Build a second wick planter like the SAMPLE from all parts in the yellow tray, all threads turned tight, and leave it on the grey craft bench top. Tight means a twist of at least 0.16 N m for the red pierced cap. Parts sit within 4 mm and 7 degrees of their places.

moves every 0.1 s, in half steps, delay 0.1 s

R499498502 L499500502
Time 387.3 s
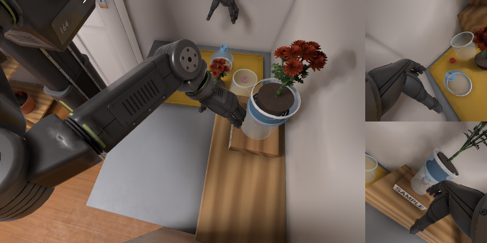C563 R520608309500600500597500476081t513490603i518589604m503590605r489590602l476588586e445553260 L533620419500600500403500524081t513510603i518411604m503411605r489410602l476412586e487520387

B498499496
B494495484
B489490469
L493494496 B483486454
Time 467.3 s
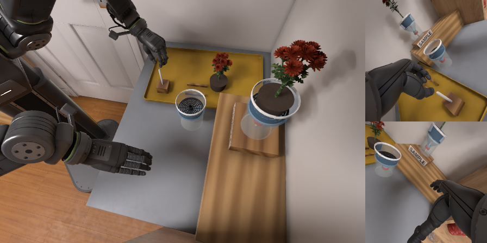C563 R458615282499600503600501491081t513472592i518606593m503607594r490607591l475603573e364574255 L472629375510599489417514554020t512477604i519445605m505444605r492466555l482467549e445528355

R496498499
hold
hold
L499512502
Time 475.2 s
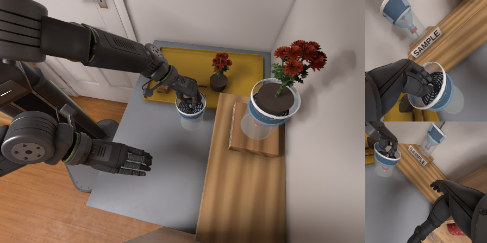C563 R458615282499600503600501491081t513472592i518606593m503607594r490607591l475603573e364574255 L500636335511599495404512524011t513472605i520450606m505449606r492465550l482465545e433543314

L495424505498498501500m500499500l501502503e475430538
L492438531486492504500t500506500i500494500m500493500r500500502l501501503
L487462561472488505500r500500502l500501503
L485492585465484507500
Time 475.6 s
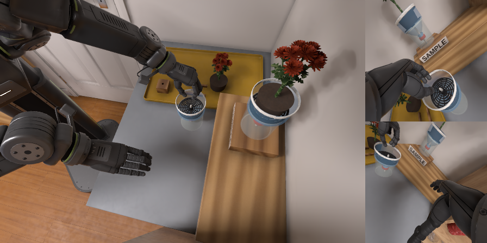C563 R458615282499600503600501491081t513472592i518606593m503607594r490607591l475603573e364574255 L500625337511599490403512521020t513477605i520444606m505444606r492467553l482467548e429532320

L487510594461484508500r500500501l500500501e565488605
L490520596460482506500r500499501e569500614
L494526595460482506500
L499528593460482506500
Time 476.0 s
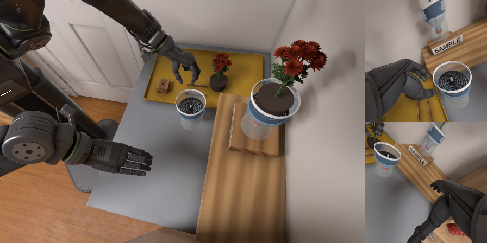C563 R458615282499600503600501491081t513472592i518606593m503607594r490607591l475603573e365574255 L498626353509594468401512508026t513480605i520441606m505441606r492467555l482467549e439529338

L507532591460482506500
L513536592460482506500
L521538588460482506500e544554621
L526538586460482506500
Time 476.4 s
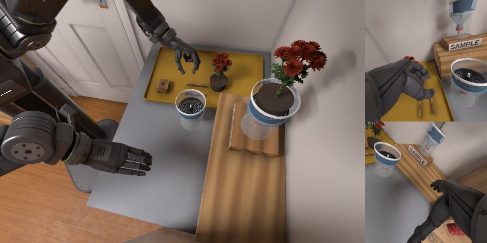C563 R458615282499600503600501491081t513472592i518606593m503607594r490607591l475603573e364574255 L500632369509584446400508494026t513480605i520441606m505441606r492466555l482467550e450534359

L533540580461482508500
L540542576461482508500
L547542570462482506500
L554542565462482506500
